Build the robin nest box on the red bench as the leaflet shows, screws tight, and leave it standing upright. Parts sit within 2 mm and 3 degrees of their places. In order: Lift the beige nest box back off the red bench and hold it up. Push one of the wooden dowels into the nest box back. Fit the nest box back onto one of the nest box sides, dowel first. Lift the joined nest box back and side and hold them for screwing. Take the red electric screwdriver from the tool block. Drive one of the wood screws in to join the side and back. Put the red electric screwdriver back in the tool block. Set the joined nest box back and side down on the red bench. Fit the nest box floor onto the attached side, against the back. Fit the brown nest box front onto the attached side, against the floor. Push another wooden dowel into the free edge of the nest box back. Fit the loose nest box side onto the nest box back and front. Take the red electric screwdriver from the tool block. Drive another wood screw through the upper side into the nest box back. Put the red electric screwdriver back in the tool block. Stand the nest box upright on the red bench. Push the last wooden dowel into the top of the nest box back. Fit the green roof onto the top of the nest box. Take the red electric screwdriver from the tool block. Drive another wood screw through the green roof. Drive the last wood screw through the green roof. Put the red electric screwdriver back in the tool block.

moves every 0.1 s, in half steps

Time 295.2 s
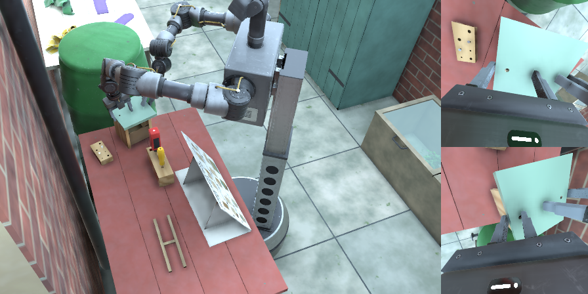C549 R418853614462588473429453447028e458778691 L394852596512599511579484559078e423757546

R501504502 L501508502
R505502504 L497504499
R507500505 L496502497
R507498505 L495498496
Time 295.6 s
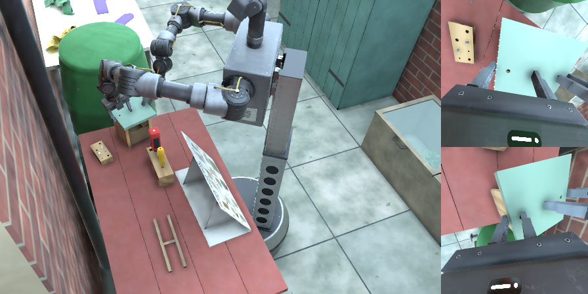C549 R418853614461587471430452448027e459779693 L393853596515598512579481558076e423758545

R505488504 L495490496
R504476503e498476505 L495478496
R506460503e498466505 L494462494
R507452505e499462507 L494450494
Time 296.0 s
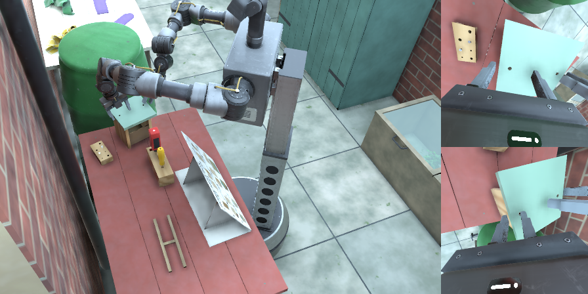C549 R419848615461587471430451448027e459775694 L392849595515598513579480558076e423755544

R507456505e500466504 L495454496
R505468504e500474504 L496466497
R504484503 L497486499
R500494500 L497494499
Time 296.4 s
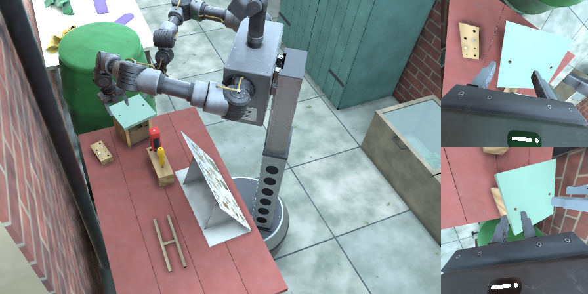C549 R421841616461587471430451448027e459769695 L391841595515598513579480558076e424750544

hold
hold
hold
R510498515 L515494490498502501494
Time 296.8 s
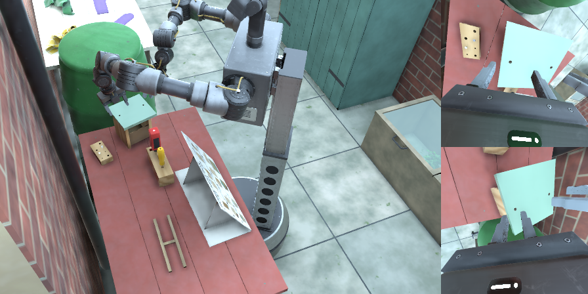C549 R421841616461588472430452448027e459769695 L391841595515598513579480558076e424750544

R520496532 L531488478497504504500
R534492559 L554478461497508506500e503460435
R548488579 L573470446495512507500
R556486595 L585466435493512508500
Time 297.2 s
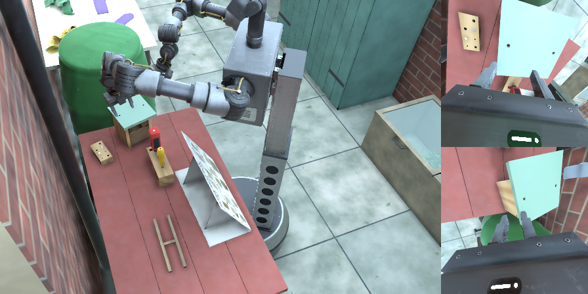C549 R427840627461587471430451448027e464769706 L401838587512599509582485555070e424743532

R559486600 L592468434493514508500
R559488600e577486595 L593480433493514508500
R558488598 L592492431493514508500
R556488597 L591502432493514508500
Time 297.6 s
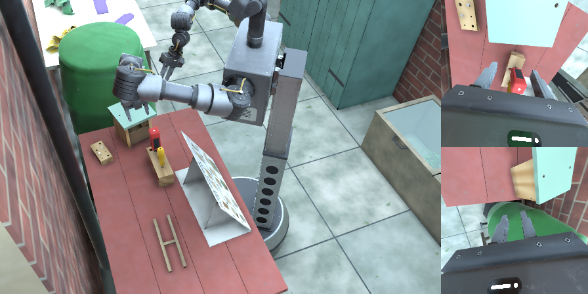C549 R439837647460587472430451448027e480766725 L419833574505600504588493547070e427736517

R553490589 L585508435493512508500e513486457
R540492569 L568508449494510506500e510488472
R529494548 L547506465496508505500
R512498523 L522504481
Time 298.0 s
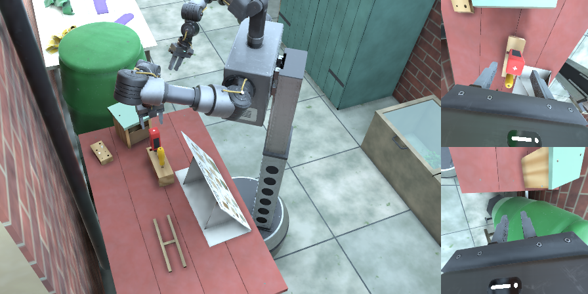C549 R447835662460587471430451448027e496766738 L434834564500600500591500541070e429734510

R502500508 L507502492
hold
hold
hold
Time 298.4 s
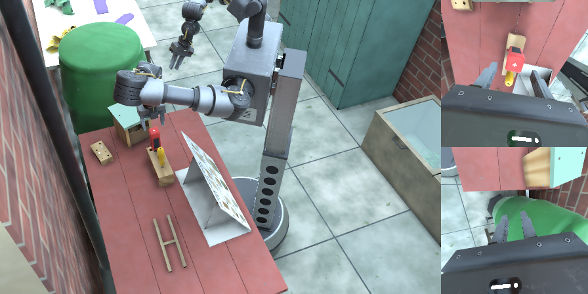C549 R448835663461588471430452448027e497766739 L434835562500600500592500540070e429734510

hold
L499518503499502498500
L499536503497502499500
L498540501
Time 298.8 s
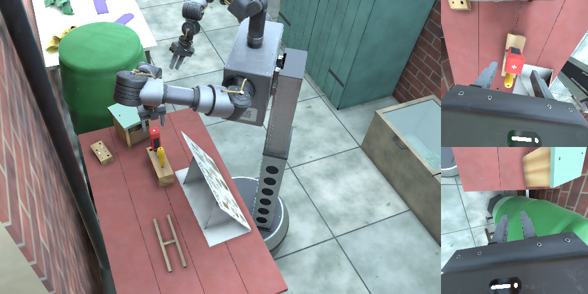C549 R448835663461587472430452448027e497766739 L434838563501600499592500539070e428737511

L498536501
L502546499
L502560499
L501570497e485552515
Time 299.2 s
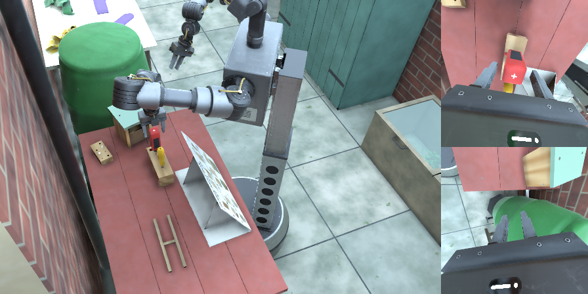C549 R448835663461587472430452448027e497766739 L434848563501600499592500539070e425745513

L499568498
L500558500
L502542499
L502526499
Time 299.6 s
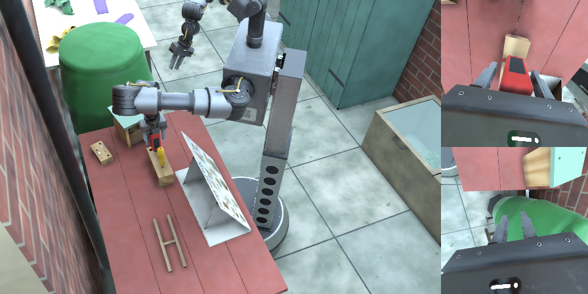C549 R448835663461588471430452448027e497766739 L434860563501600499592500539070e423754516

L502514499
hold
hold
hold
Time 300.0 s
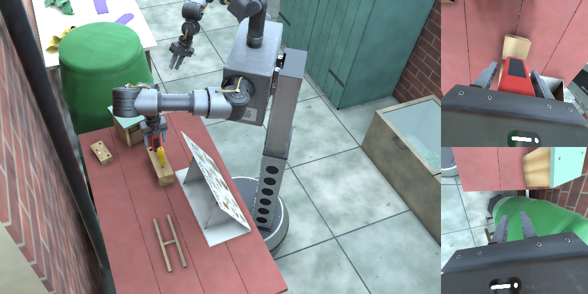C549 R448835663461588471430452448027e497766739 L434861563500600499592500539070e423756516

L500498500500500500460
L500500500500500500460
L500500500500500500460
L500500500500500500460
L500500500500500500460
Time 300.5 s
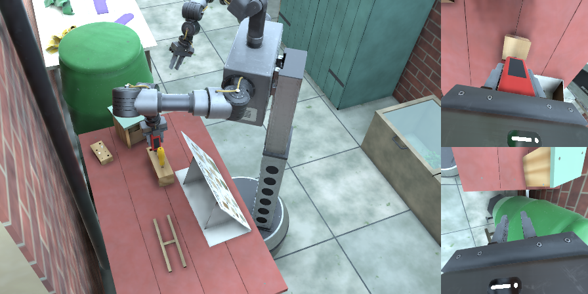C549 R448835663461588472430452448027e497766739 L434861563500600499592500539042e423756516

L500500500500500500460
L500500500500500500490
L500500500500500500490
L500500500500500500490
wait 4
L500486500
L500472500
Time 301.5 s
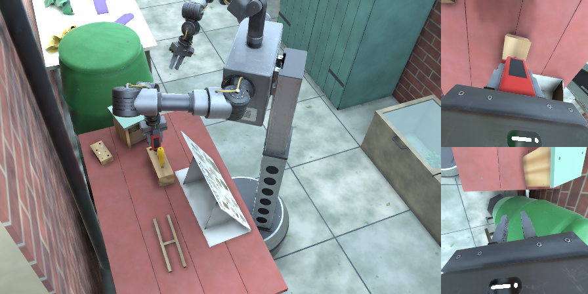C549 R448835663461588472430452448027e497766739 L434860563501600499592500539042e423755516

L500450500
L501436502
L501426502
L501430502e516440491
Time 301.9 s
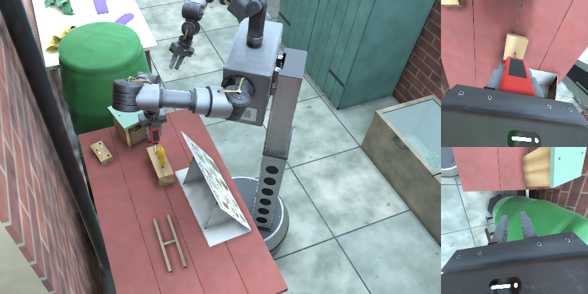C549 R448835663461587471430452448027e497766739 L434847563500600499592500539042e425746514

L501444502e514452497
L497462499e511468494
L478478494500496500500e507484485
L456486486500492500500e507494480
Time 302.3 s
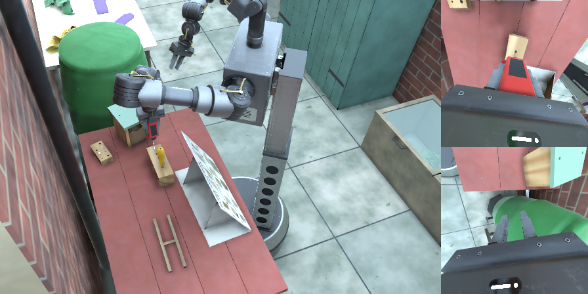C549 R448835663461587471430452448027e497766739 L432841562500600499591500541042e427739512

L421488477500484500500e508496468
L395484471501478502500e508498468
L379482466501474502500e506500474
L377482467501476502500e502500492
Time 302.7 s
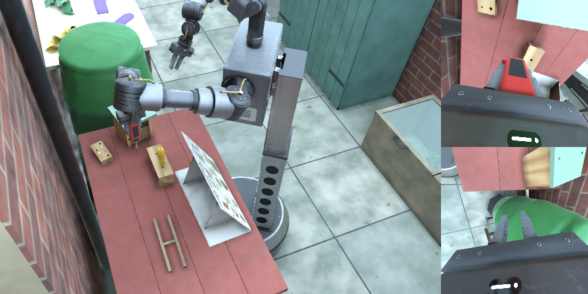C549 R448835663461588472430452448027e497766739 L411838556501600499584500554042e429739506

L375488475501476502500
L377494492501480502500e484528529
L383512516499488503500
L388528541499494503500
